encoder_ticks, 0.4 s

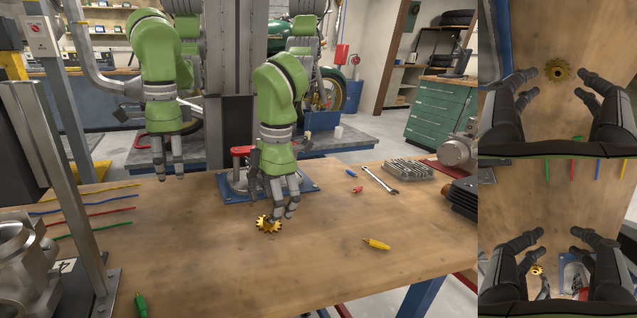R joints 12 -35 87 60 121 146 -71, 429 -274 121, 0 0 -100, -100 1 0, 40, tips 19 -28 146, 18 28 147, -18 28 146, -18 -28 147. L joints -32 16 46 38 137 123 -2, 524 -76 56, 1 0 -100, 99 17 1, 61, tips 19 39 147, 18 -38 146, -18 -38 146, -18 38 146. Torso joints 737. Base. Camera 909 -244 363, -87 22 -43, 25 97 0
2186,1648,3041,2734,3424,3714,1243,40,19,-28,146,18,28,147,-18,28,146,-18,-28,147,1687,2227,2567,2485,3607,3452,2029,61,19,39,147,18,-38,146,-18,-38,146,-18,38,146,737,0,0,2048

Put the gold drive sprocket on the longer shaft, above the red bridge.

2186,1648,3041,2734,3424,3713,1244,40,19,-28,146,18,28,147,-18,27,147,-18,-27,147,1688,2250,2495,2484,3650,3377,2080,61,19,39,147,18,-38,146,-18,-39,146,-18,39,146,737,0,0,2048
